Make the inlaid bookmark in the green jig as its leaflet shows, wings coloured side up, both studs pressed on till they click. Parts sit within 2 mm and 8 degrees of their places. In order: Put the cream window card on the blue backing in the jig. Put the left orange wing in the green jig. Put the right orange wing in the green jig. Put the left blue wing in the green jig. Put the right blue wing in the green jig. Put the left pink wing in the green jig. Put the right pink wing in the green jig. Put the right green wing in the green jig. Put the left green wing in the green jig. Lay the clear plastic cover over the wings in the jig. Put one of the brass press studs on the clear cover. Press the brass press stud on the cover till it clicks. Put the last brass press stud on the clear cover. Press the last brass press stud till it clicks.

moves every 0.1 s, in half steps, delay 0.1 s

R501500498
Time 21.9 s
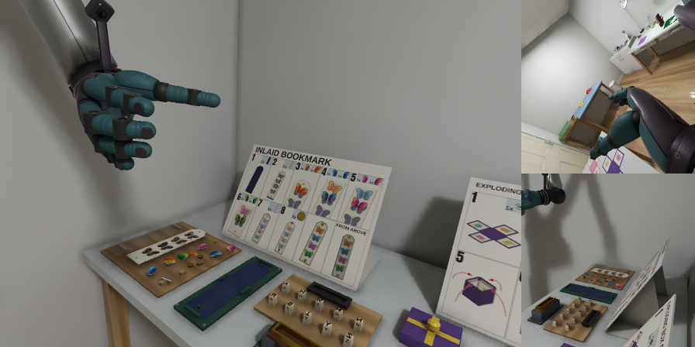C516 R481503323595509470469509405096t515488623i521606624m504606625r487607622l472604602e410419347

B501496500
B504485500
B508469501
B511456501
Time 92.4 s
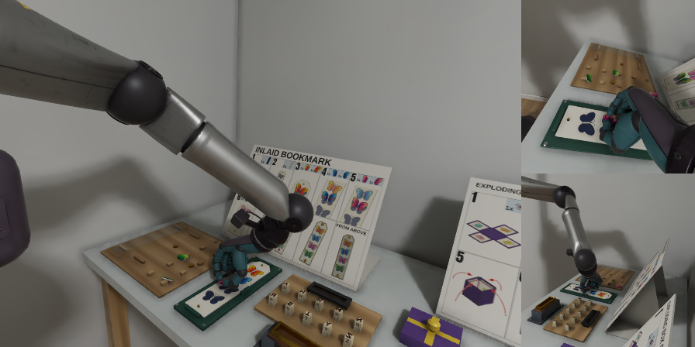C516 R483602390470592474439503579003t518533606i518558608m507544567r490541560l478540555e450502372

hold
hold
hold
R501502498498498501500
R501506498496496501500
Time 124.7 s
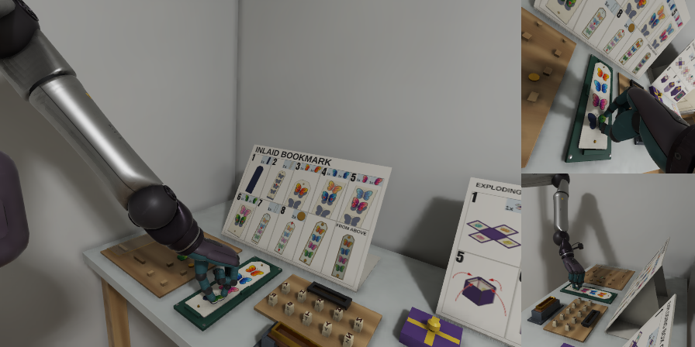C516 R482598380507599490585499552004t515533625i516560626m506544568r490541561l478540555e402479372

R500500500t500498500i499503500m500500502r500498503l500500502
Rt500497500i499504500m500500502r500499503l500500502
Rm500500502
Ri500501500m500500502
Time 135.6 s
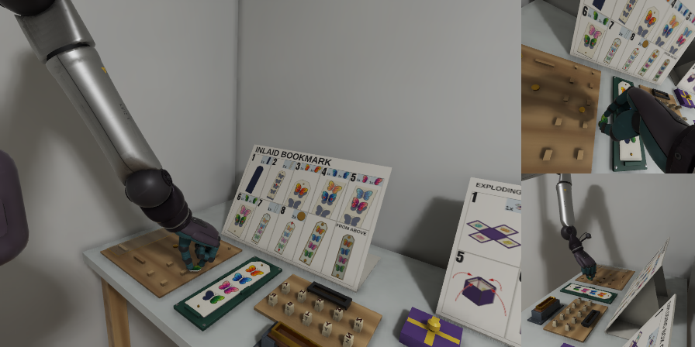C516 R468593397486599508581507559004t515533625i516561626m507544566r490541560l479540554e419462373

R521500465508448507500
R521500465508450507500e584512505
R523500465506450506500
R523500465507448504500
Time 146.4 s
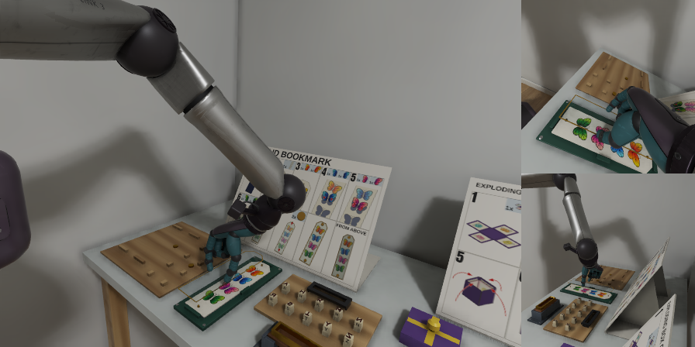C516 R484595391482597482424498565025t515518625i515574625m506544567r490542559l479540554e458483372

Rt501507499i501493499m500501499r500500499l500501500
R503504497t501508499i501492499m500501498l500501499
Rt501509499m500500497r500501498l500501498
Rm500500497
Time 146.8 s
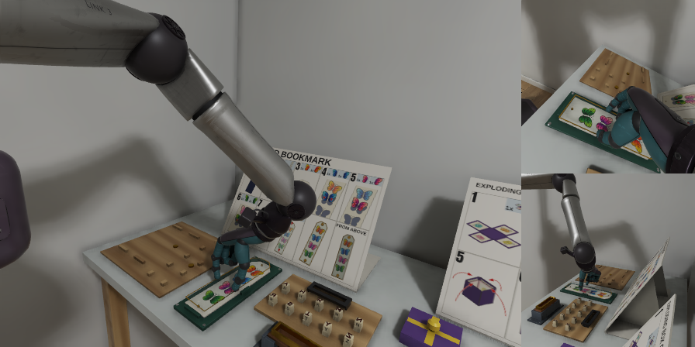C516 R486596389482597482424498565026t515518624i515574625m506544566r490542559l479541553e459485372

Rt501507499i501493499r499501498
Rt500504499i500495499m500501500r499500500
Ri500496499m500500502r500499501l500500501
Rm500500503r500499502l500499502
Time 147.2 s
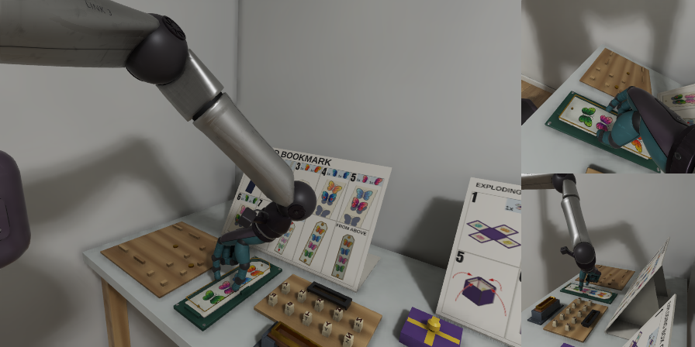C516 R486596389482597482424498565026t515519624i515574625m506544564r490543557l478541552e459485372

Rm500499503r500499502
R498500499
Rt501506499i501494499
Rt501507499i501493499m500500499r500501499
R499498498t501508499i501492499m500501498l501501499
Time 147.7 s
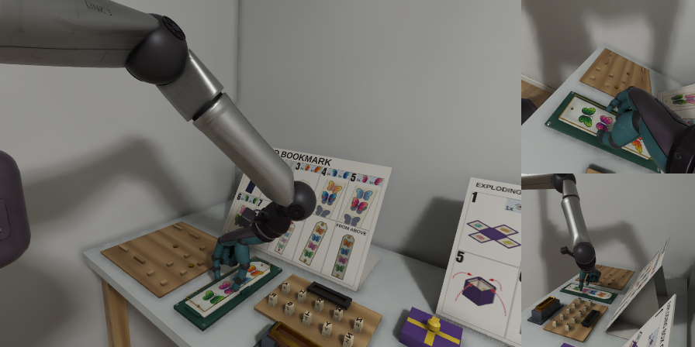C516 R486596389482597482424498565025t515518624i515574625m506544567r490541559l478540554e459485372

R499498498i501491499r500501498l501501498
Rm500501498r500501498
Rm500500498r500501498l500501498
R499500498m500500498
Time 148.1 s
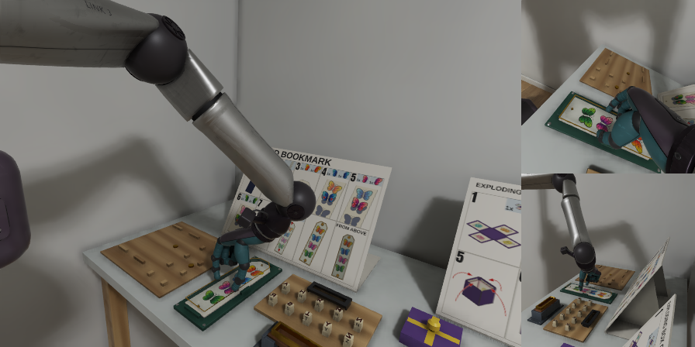C516 R486596389482597482424498565026t515518624i515574625m506545565r490542558l479541552e459485372

R499506498
R497508497501500498500t500507499i500493499
R499510498t500505499i500496499m500500501r500500501l500499501
R499508498t500504500m500499503r500499502l501499502
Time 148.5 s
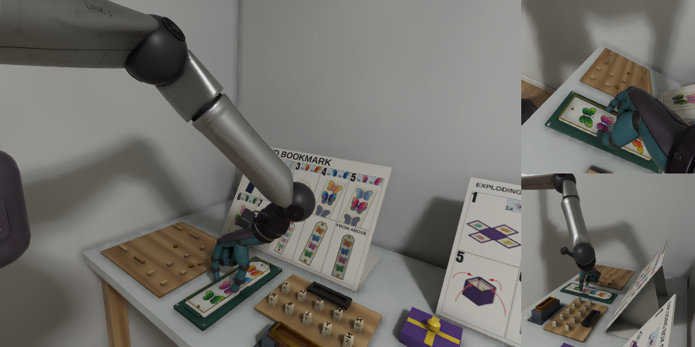C516 R485597389482597482424498565026t515518624i515574625m506545563r490543556l478542551e458485372

R501506498r500499503l501499503
R500504500m500500503r500499502
R500504500t501506499i501495499
Ri501494499m500501500
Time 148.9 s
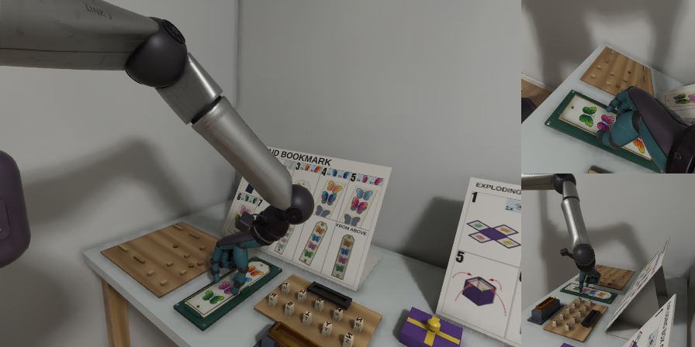C516 R485598389483597482424499565026t515518625i515573625m506544566r490542559l479541554e459486372

Rt500508499i501493499m500500499r500500499l500500499
Rt500509499i501492499m500500498r500501498
Rm500500497l500501498
Rr500501498
Rl500501498
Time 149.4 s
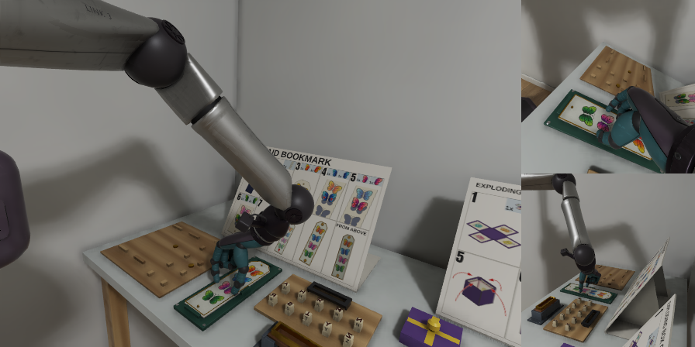C516 R485599389483597482424499565026t516518624i515573625m506545565r490542558l478541553e459486372

hold
R501498498
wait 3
Rt500508499
Rt500505499i500496499m500499503r500499502l500499501
Rt499500500i500502500m500498507r500498507l501498506
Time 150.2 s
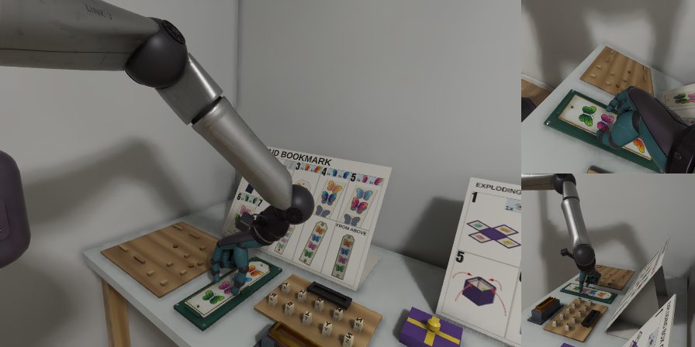C516 R485598389483597482424499565026t515518624i515574625m506544564r490543557l478542551e459486372

Rt500498500i500504500m500499508r500498505l501498505
Rt500497500i500504500m500500506r500499506l500499504
Rt500497500m500501504r500499503
R499498498r500500503l500499504
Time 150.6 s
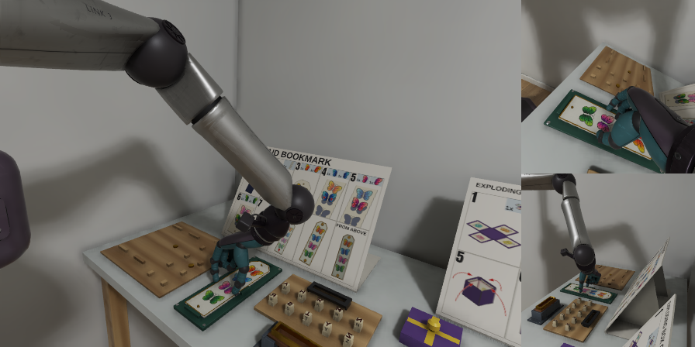C516 R485598389483597482424499565029t515516624i515577625m506543572r490540564l478540556e459486372

R499494498
R499488498m500500501l501500502
R499480498
R499478498
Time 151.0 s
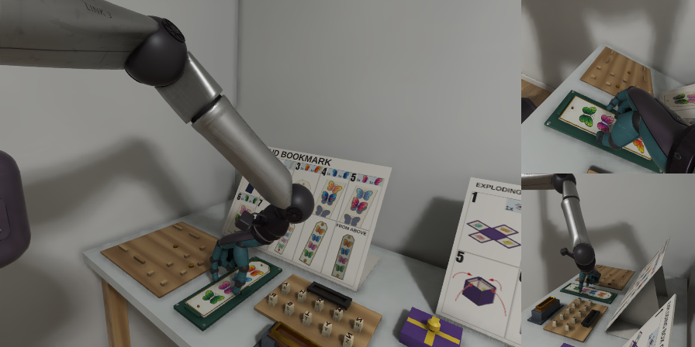C516 R485597389483597482424499565030t515515624i515578625m506544574r490541566l479539560e458485372

hold
hold
hold
hold
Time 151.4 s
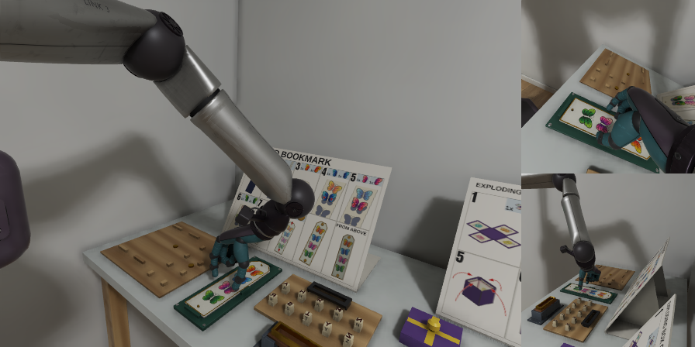C516 R485595389483597482424499565030t515515624i515578625m506544574r490541566l479539559e458483372

hold
Rt500499501i500503501
Rt500491501i499511501
Rt500481500i500519500
Rt500477498i500521498
Rt500481497i500516497
Rt500490498i500509498
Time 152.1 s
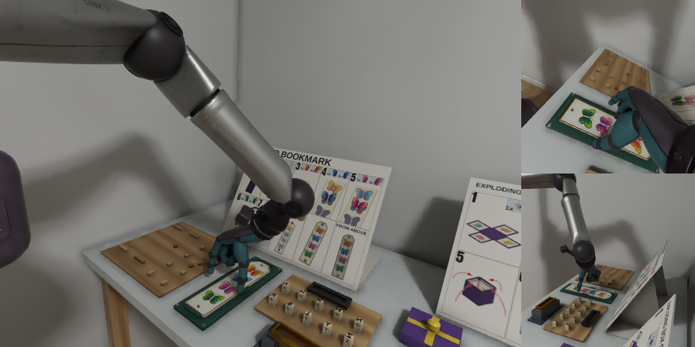C516 R485595389483597482424499565062t515495624i515600625m506544574r490541566l479539559e458483372

hold
hold
hold
hold
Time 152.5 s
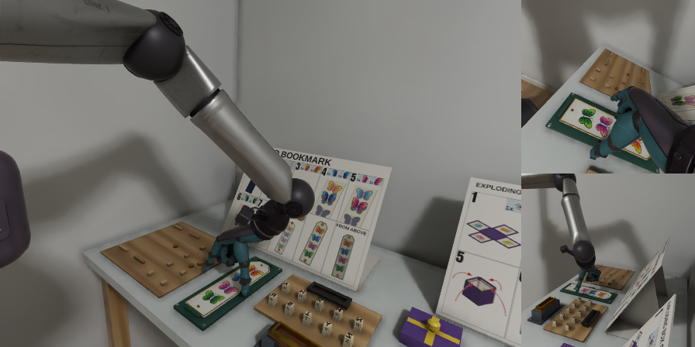C516 R485595389483597482424499565072t515488623i515606623m506544574r490541566l479539559e458483372

hold
R498498501t500506501i500496501
R493498504502500499500t500516501i500488502
R486498512505500497500t500516498i500488502
R478498516505498497500t500514493i500486495
R475498521507498496500t501513485i500489491
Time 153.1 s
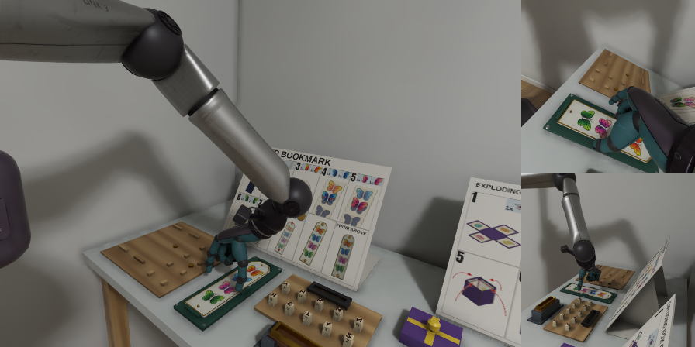C516 R484595390483597483424498565049t515504623i515594626m506544574r490541566l479539559e457483372

R472498523507496496500t501510486i501487483
R471498525507496496500t501511490i501490487
R471498527507496496500t501515495i501490492
R471498527507498496500t501513498i501490498
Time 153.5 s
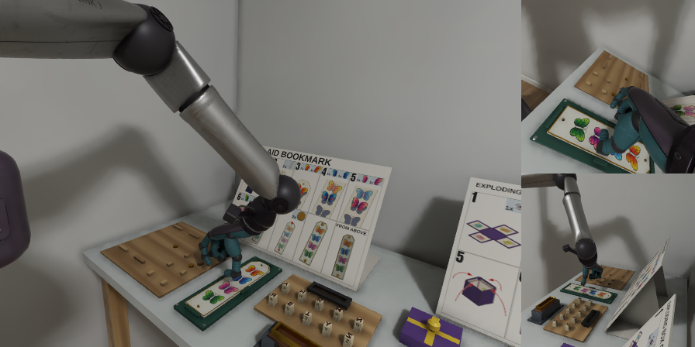C516 R480595394486598487423497564026t516519608i516577609m506544574r490541566l479539559e454481373

R471498527509498497500t501507500i501492500
R469498526510498495500t500496499i500499499m500500499r500500499l500500499
R471498525510498495500t500494500i501496500m500500499r500499500l499500500
R470498524508496494500t500499500m500500501l500500501
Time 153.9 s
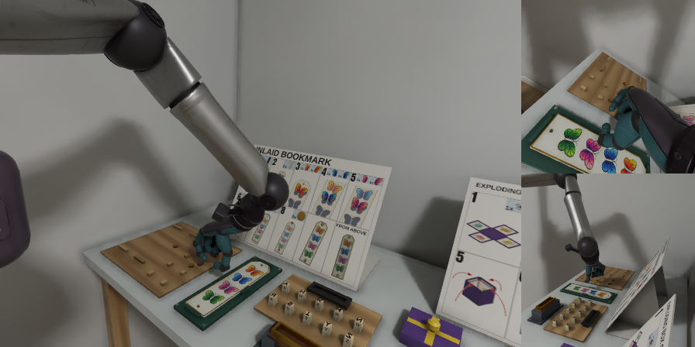C516 R475595399488599491422496563016t517526606i517569607m506544574r490541565l479539559e450480374

R470500524507496496500m500500501r500500501l500500501
R471500527507496496500t500504500i500498500
R471498527507498496500t500501499
R471498525507498496500t500503499i500496499m500500498r500500498l500500498
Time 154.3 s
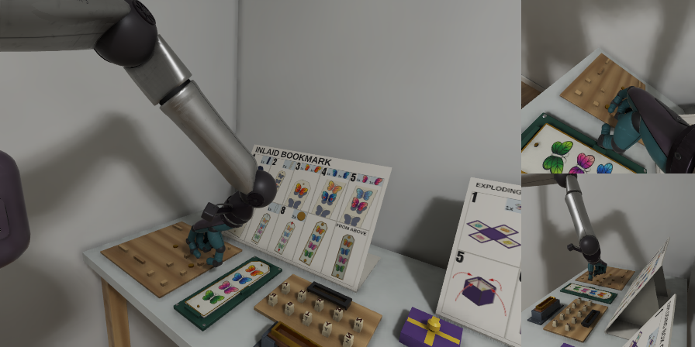C516 R470595404491600496421496561012t517527606i518565608m506544575r490540566l479539560e445478375

R471498525507498496500t500499500i500499500m500500499r499500500l500500499
R471498525509496497500t500502500i500497499m500500499r500500499
R471498525509496497500i500502500m500500501r500500501l500500501
R472500523507496496500
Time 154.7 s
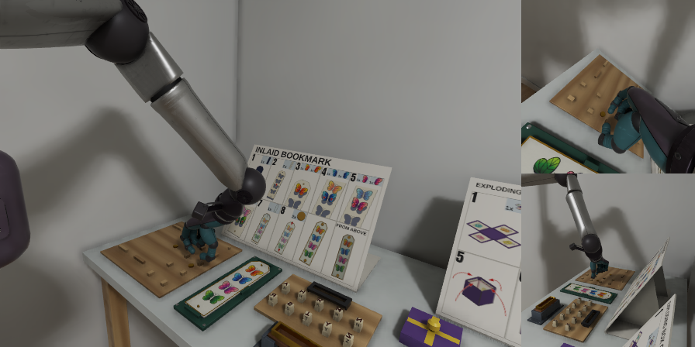C516 R466595408493600499420495559010t517528606i518563607m506543573r490540565l478539559e443477375

R475506521507498496500
R480514517
R488524511505500497500
R494524505
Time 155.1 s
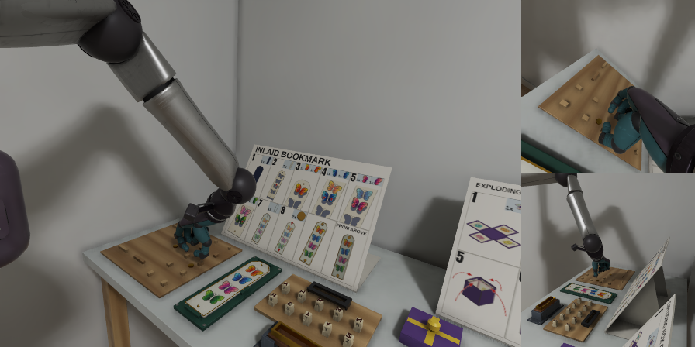C516 R462596412495600503419494558010t517529606i518565608m506543574r490540566l478539560e440477376

R498520501
R501512498
hold
hold
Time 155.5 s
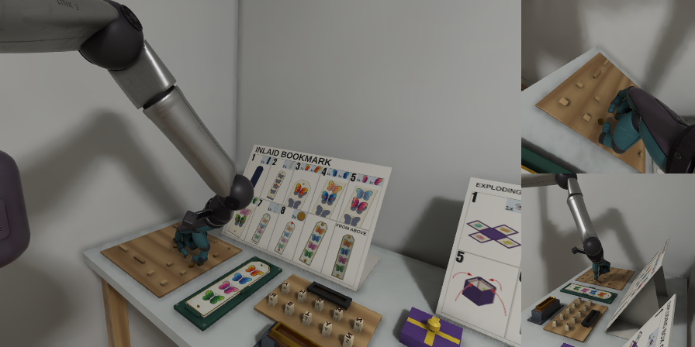C516 R462600412496600504419494558010t517529606i518565608m506543574r490540566l478539560e440480376

R501500498
hold
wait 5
R504500495498508499500
R504504493498516499500
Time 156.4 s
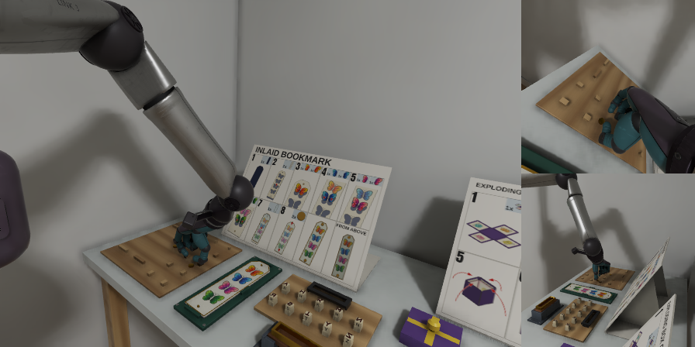C516 R462600412496600504419494558010t517529606i518565608m506543574r490540566l478539560e440480376

R502510492498516499500
R501516496
R501518496
R501516498
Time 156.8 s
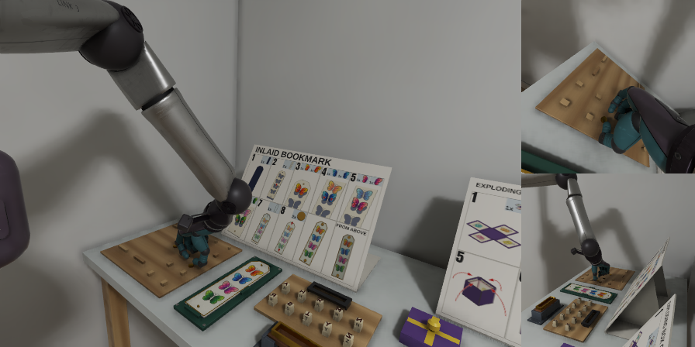C516 R462602412496600503423495564010t517529606i518565608m506543574r490540566l478539560e440480376

R501514498
R501512498
hold
R501504498
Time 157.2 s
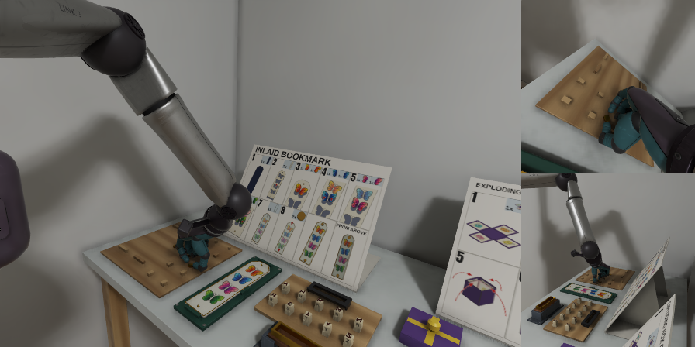C516 R462604412496600503424495564010t517529606i518565608m506543574r490540566l478539560e441482376

hold
Rt500504500i500495500
hold
Ri500495500
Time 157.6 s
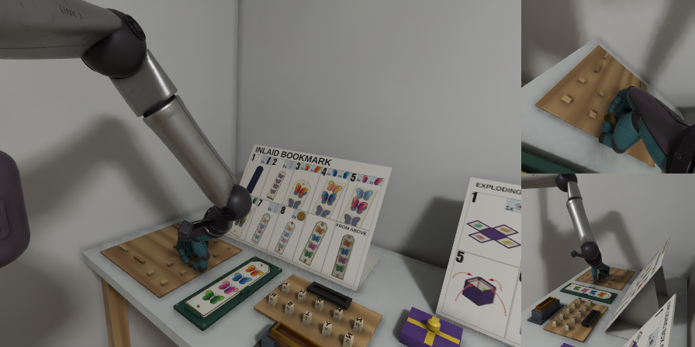C516 R462605412496600503424495564007t517531606i518563608m506543574r490540566l478539560e441483376

Rt501502500i501495500
hold
Rt500502500i500499500
Rt500500499i500499499
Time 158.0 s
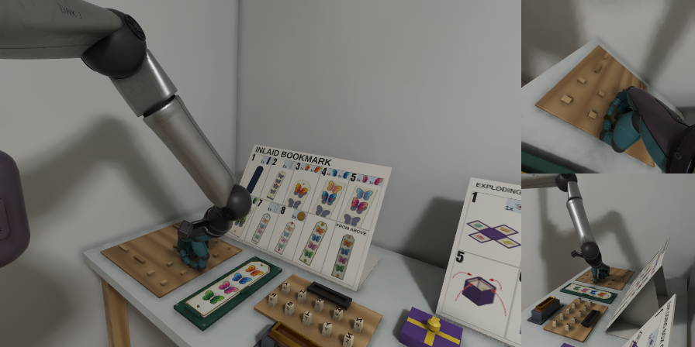C516 R462605412496600503424495564002t518534606i519558608m506543574r490540566l478539560e441483376

Rt500502499i500497498m500500497r500500497l501500497
hold
R501494498t501503499i501496499m500500497r500500497
R501486498m500500497r500500497l501500498
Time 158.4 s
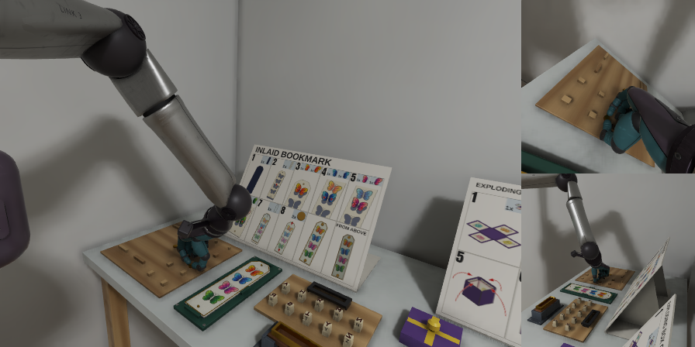C516 R462605412496600503424495564002t517534606i518558607m506544572r490540563l479539557e441483376

R501470498m500500497r500500497l501500498
R499456498t500504498i500496498m500500497r500500497l500500498
R499460498m500500497r500500497l500500498
hold
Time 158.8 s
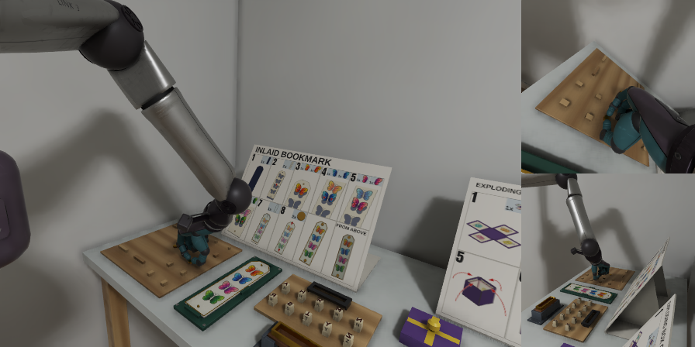C516 R462600412496600503424495564002t518534606i518557608m506544568r490540560l479539555e440480376

Rm500500497r500501498l500501498
hold
hold
R515498498m500501499r499502499l500501499
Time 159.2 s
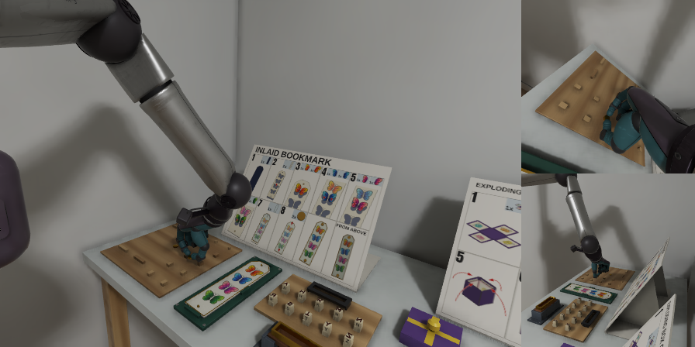C516 R462598412496600503424495564001t518534606i518557608m507544565r491541558l479540553e440477376

R534498500
R566500502
R595500504
R620500505502502501500
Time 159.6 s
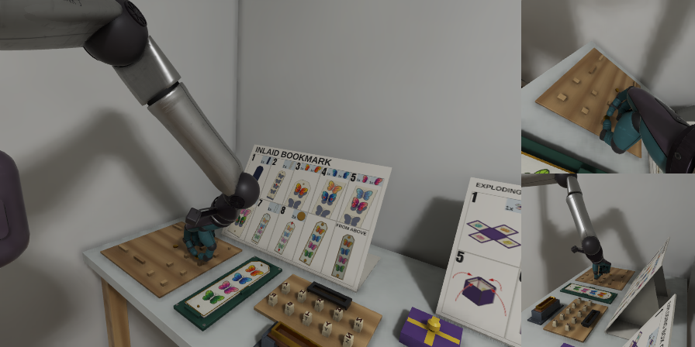C516 R468598412496600503424495564002t518534606i518557608m507545564r490542557l478541552e442478376

R632498505
R641498505
R639500503
R625502503
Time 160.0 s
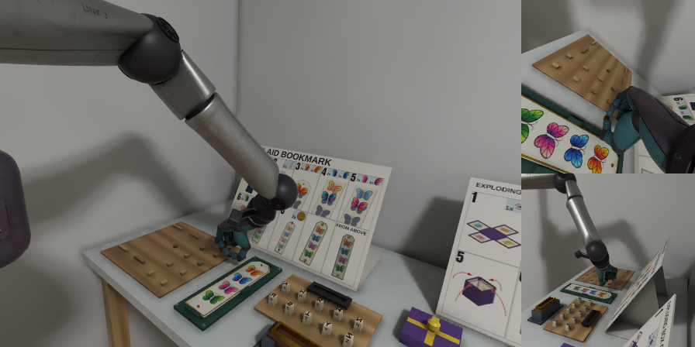C516 R489598413496600503424495565002t518534606i518557608m507545564r490542557l478541552e456485373

R604506501
R571508501
R542510500
R519506500
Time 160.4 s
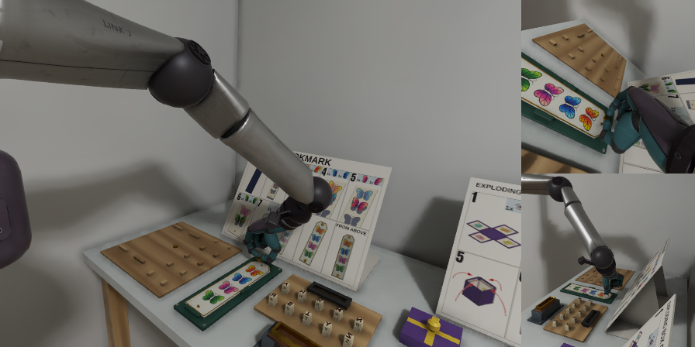C516 R505599414496600503424494565002t518534606i518557608m507545564r490542557l478541552e469493367

hold
hold
hold
R497502495
R494506492
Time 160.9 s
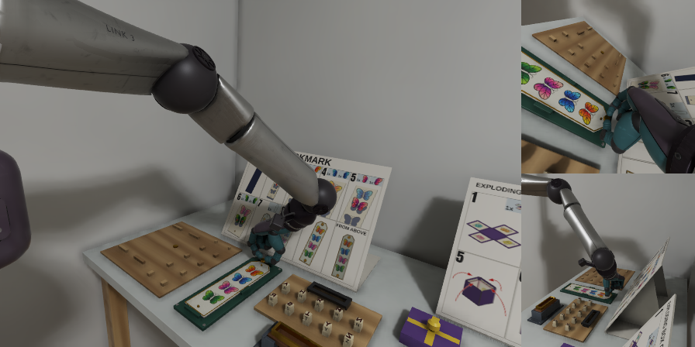C516 R506600414496600504424495565002t518534606i518557608m507545564r490542557l478541552e471495366

R494508492
R496508493
R497508495
R499508498t500503499i501497499
